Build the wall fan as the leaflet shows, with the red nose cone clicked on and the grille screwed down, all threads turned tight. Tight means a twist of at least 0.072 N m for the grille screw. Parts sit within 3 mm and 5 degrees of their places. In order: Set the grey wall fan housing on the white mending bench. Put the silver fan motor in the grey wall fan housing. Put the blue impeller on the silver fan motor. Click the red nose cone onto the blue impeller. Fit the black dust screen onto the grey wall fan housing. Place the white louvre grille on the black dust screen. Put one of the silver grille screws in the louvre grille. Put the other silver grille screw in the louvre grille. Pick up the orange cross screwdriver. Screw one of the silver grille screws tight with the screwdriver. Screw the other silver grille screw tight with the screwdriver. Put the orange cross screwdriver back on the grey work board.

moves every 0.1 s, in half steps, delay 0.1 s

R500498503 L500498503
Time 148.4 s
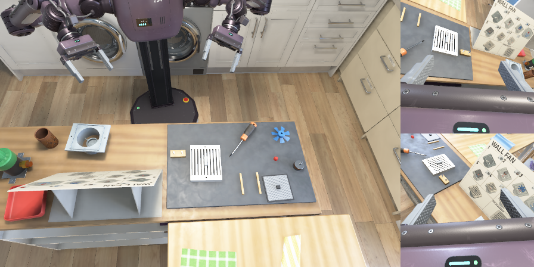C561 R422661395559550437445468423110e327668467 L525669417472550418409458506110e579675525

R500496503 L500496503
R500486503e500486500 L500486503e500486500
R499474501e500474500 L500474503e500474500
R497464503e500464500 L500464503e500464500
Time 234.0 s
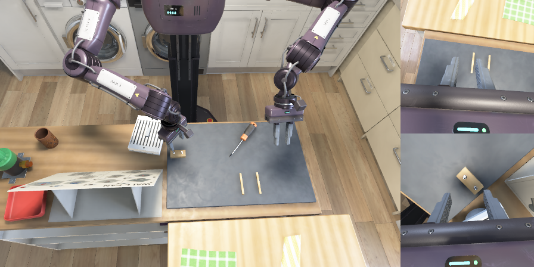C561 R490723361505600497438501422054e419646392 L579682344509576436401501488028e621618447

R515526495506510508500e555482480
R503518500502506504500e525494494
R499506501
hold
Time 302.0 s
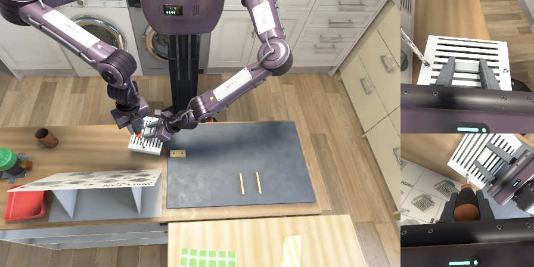C561 R454691360500600499592500538029e395596396 L456723375424564511515500599039e564632393

hold
hold
hold
R500496503
R500490503501492499500
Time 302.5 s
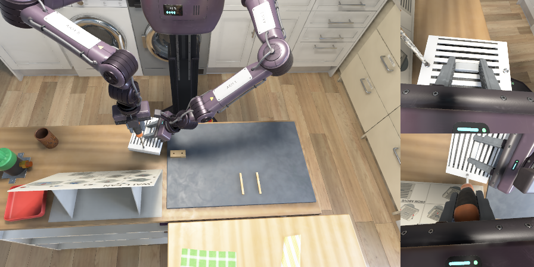C561 R454691359500600500598500521029e395597395 L456723375424564511515500599039e564632393

R500488503500456500500
R500494503500416500500e508480500
R499498501500400500500
R500498500499398501500
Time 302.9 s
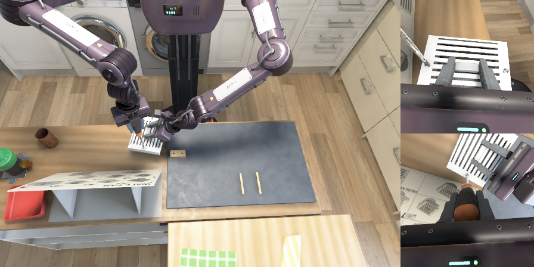C561 R454689360500600500585500552029e395595396 L456723375424564511515500599039e565632393

R500498500499396501500e513482498
R500498500500396500500
R500498500500398500500
R500498500500398500500e516478498
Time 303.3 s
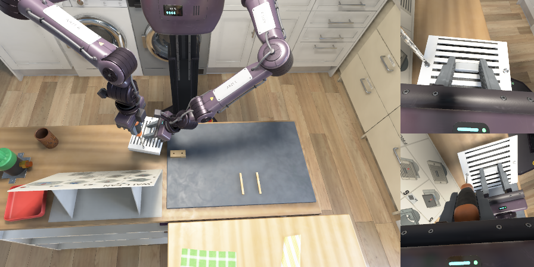C561 R454689359500600500513500599029e397590396 L456723375424564511515500599039e565632393

R500498500500396500500
R501498499499396501500e508494497
R503498500499396501500
R503498500500396500500e506500497
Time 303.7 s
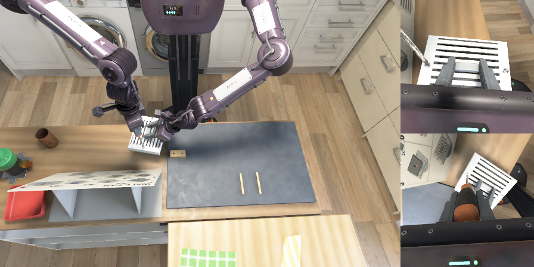C561 R454689359500600500446500584029e398588397 L456723375424564511515500599039e565632393

R503498500500396500500e501508496
R503498503500398500500
R503498503500398500500e503500497
R503498503500396500500
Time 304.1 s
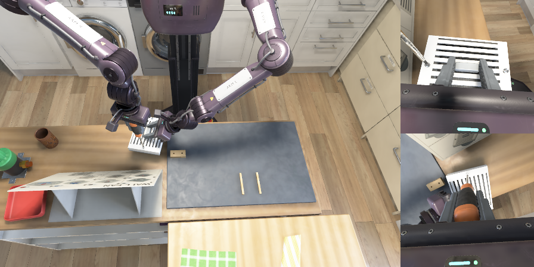C561 R454689358500600500401500511029e399587396 L456723375424564511515500599039e565632393

R503500503500396500500
R503498503500396500500e504506496
R503498503500398500500
R501498501500398500500e506500497
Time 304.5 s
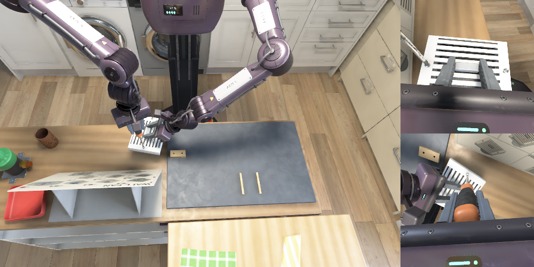C561 R455689359500600500417500444029e399587396 L456723375424564511515500599039e564632393

R503498503500396500500e504504496
R502498504500396500500
R500498506500396500500e503506497
R502500504500404500500
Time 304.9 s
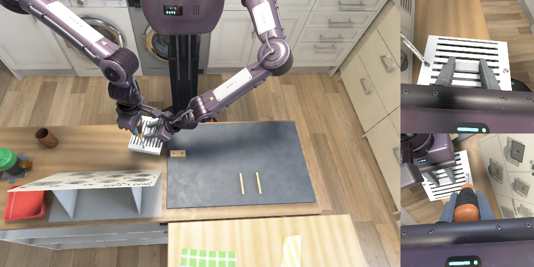C561 R455689359500600500482500402029e399587396 L456723375424564511515500599039e564632393

R500506503500442500500
R501510501500488500500
R501508501500542500500
R501502501500586500500
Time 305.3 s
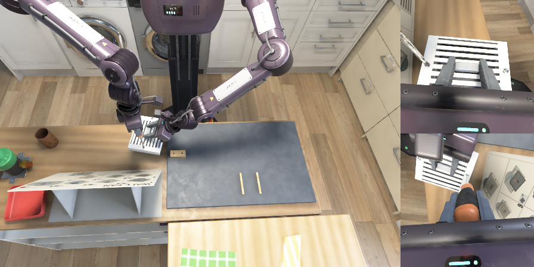C561 R455691359500600500521500402029e399588396 L456723375424564511515500599039e565632393

R500502500500606500500
R500502500500610500500
R499502501500610500500e497512497
R499504501500610500500
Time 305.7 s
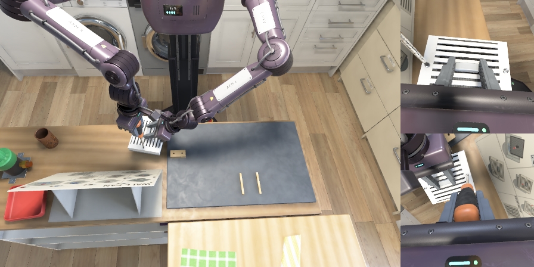C561 R455691359500600500446500416029e397592395 L456723375424564511515500599039e565632393

R499504501500610500500
R497504503500610500500
R497504503500610500500e497516497
R497504503500610500500
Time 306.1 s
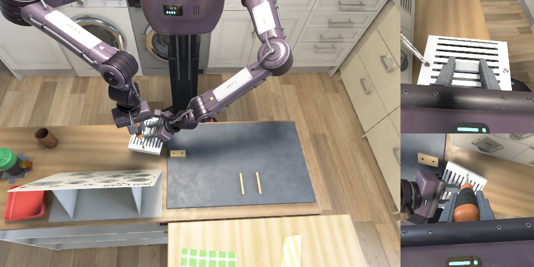C561 R455691358500600500401500483029e396596395 L456723375424564511515500599039e564632393

R499504504500608500500e501500499
R499504504500608500500
R499504504500608500500e506500497
R499504504500610500500e504496498
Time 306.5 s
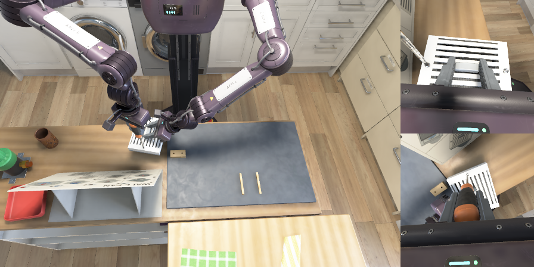C561 R454691359500600499421500561029e395596396 L456723375424564511515500599039e564632393

R499504504500610500500
R500504506500610500500e503504497
R500504506501610499500e506498497
R502504504501608499500
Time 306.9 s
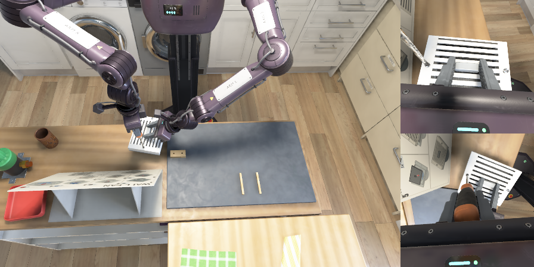C561 R454691359500600499482501598029e395596396 L456723375424564511515500599039e564632393

R502504504500608500500e507502496
R503504506500610500500e506496497
R503504506500610500500
R502504504501610499500e503504497
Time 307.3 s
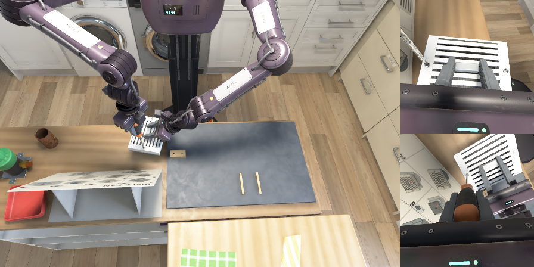C561 R454691359500600499560501580029e395596396 L456723375424564511515500599039e564632393

R502504504501612499500e506498497
R503504503500604500500
R503504503500564500500
hold
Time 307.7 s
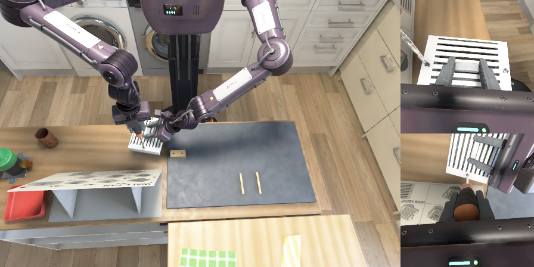C561 R455691359500600500600500508029e395597395 L456723375424564511515500599039e564632393

R500504503500506500500
hold
hold
R500504503500490500500
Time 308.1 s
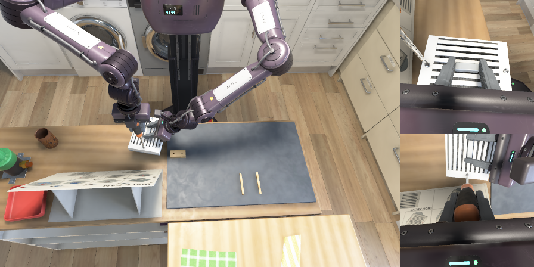C561 R455691359500600500600500503029e395597395 L456723375424564511515500599039e564632393

R500504503500478500500
R500496503500482500500e507490498
R500490503500486500500
R500488503500452500500
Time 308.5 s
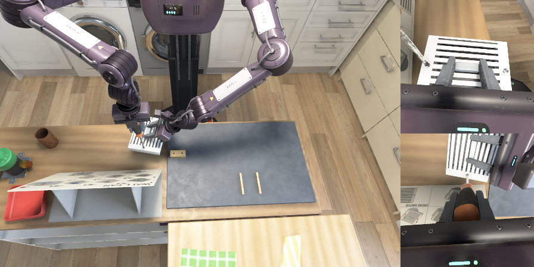C561 R454690359500600500599500515029e395596396 L456723375424564511515500599039e565632393

R500494503500412500500
R499498501500396500500e508482500
R500498500499394501500
R500498500499394501500
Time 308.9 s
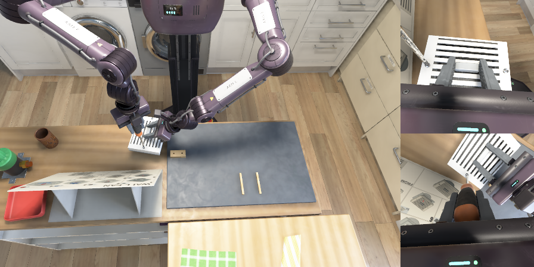C561 R454689359500600500569500572029e396592396 L456723375424564511515500599039e565632393

R500498500500392500500e513482498
R500498500500392500500
R500500500499400501500
R501508501499438501500
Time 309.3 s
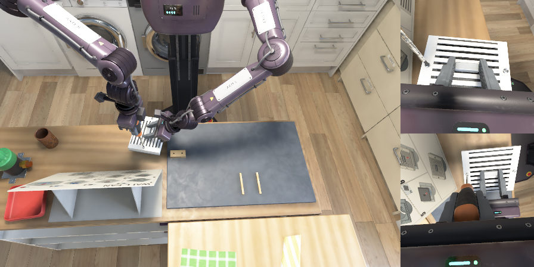C561 R454689359500600500495500600029e398589396 L456723375424564511515500599039e564632393

R501512501500486500500
R500508503500534500500e505508494
R500506506500570500500e501512496
R500506506500586500500
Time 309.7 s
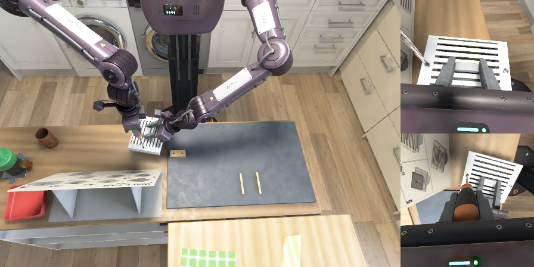C561 R454691359500600499489501599029e398589396 L456723375424564511515500599039e564632393

R500506503501590499500
R500506503501592499500e497520494
R502506504500592500500
R502506504500592500500
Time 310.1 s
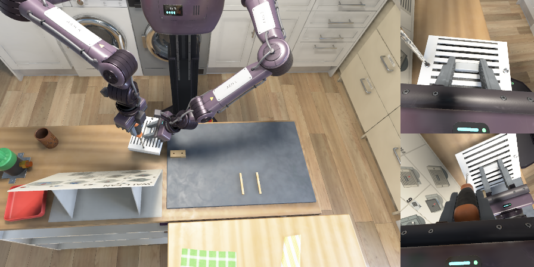C561 R454691359500600500558500582029e396593396 L456723375424564512515500599039e564632393

R502506504501586499500
R500506503501554499500e500510497
R500506503500522500500
hold
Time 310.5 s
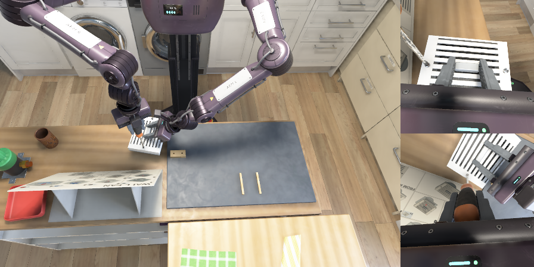C561 R454691359500600500588500547029e396595395 L456723375424564512515500599039e564632393

hold
R500504503500490500500
R499504504499480499500
R499498504499484499500
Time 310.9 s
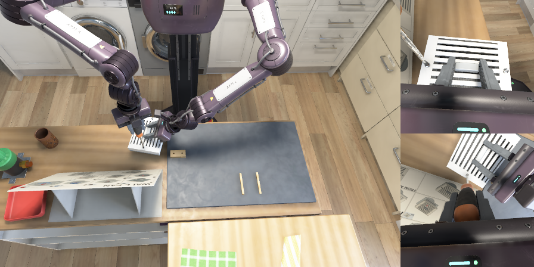C561 R454691359499600500587501549029e396595395 L456723375424564512515500599039e564632393

R500488503501490499500
R501478501501482501500
R499474501500464500500
R493482504500440500500e500482506
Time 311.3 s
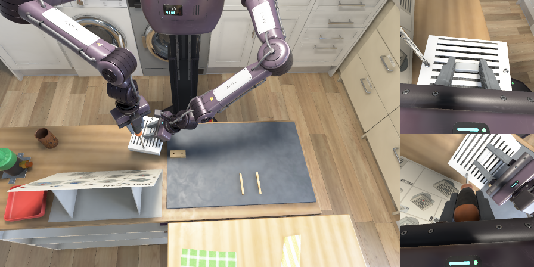C561 R454688359500600500578500563029e395593397 L456723375424564511515500599039e564632393

R487492505500420500500e499482507
R483498506500412500500e499486507
R480500509500410500500e497486509
R481498512499410501500
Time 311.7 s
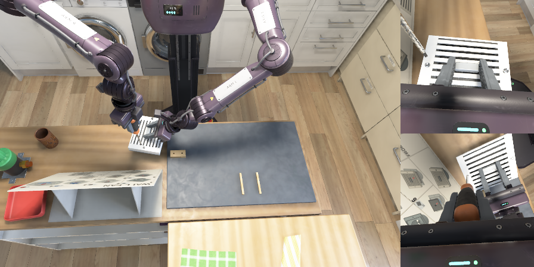C561 R451687360500600500528500596029e393589399 L456723375424564511514500599039e565632393

R481498515499410501500
R481498520500410500500
R482500525500410500500
R484498529500410500500e481502515
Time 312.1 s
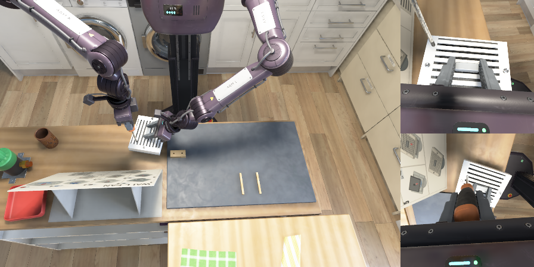C561 R446686364500600500460500592029e390587403 L456723375424564511514500599039e565632393

R485498533501410501500
R490498537500410500500
R494498541500410500500
R497500544500410500500
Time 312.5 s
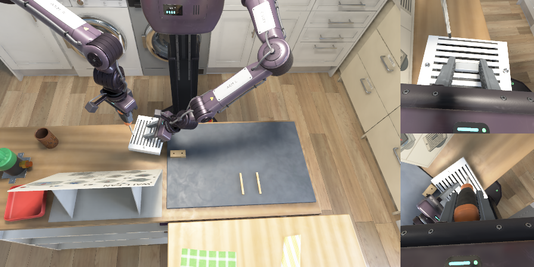C561 R444686371500600500410500544029e385587407 L456723375424564511514500599039e565632393

R503500544500408500500e492506509
R510498545500408500500e492508506
R514498543500410500500
R518498542500410500500
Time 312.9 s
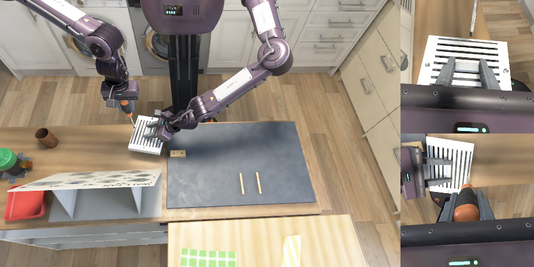C561 R444687379500600500401500484029e383588409 L456723375424564511514500599039e565632393

R522500540500410500500e515486492
R525500535500410500500e522484488
R526498530501410501500e521490484
R528498526500410500500e514506483
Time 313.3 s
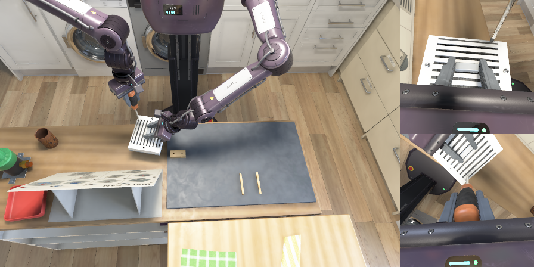C561 R448687388500600500434500425029e385585408 L456723375424564511514500599039e565632393

R526500522500412500500
R527498518500412500500
R529498513500410500500
R524498509500410500500
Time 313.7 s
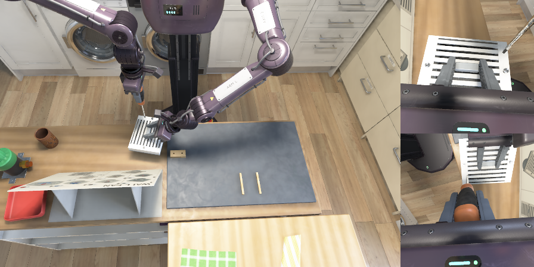C561 R454687392500600500497500400029e389585404 L456723375424564511514500599039e565632393

R521498506500410500500e525486488
R518498504500410500500e525484491
R514500502500416500500e524486492
R509500503500448500500e513494495
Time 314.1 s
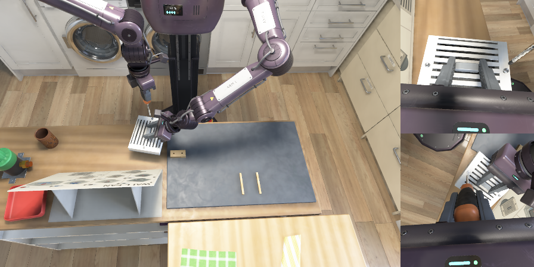C561 R459687393500600500562500422029e395582402 L456723375424564511514500599039e565632393

hold
R500498503500498500500
hold
hold
